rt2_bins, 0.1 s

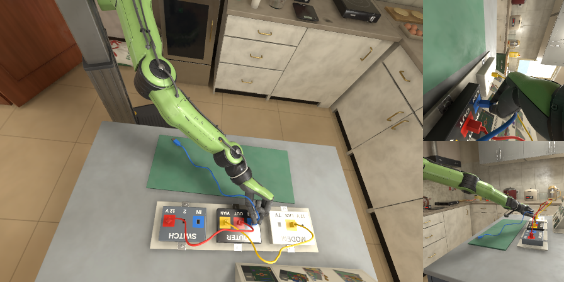R 244 -880 932, -30 -78 -55, 92 -38 3, 0, tips 12 42 124, 16 57 127, 6 45 63, -10 43 55. Base. Camera 13 -884 1538, 28 43 -86, 92 -36 12

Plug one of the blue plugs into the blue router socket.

0 127 124 126 128 129 129 254 128 128 128 128 128 128 128 128 128 128 128 128 128 128 128
